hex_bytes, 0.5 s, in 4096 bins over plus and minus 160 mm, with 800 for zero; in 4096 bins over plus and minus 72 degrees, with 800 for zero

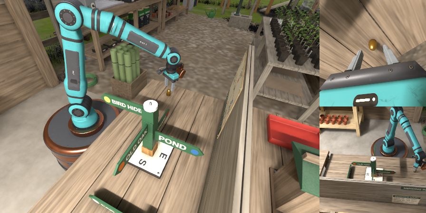R 98 641 903, 0 100 0, -58 0 81, 58. Camera 712, 3 68 74, 100 -5 0

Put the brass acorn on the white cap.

7F7802A14800800800786
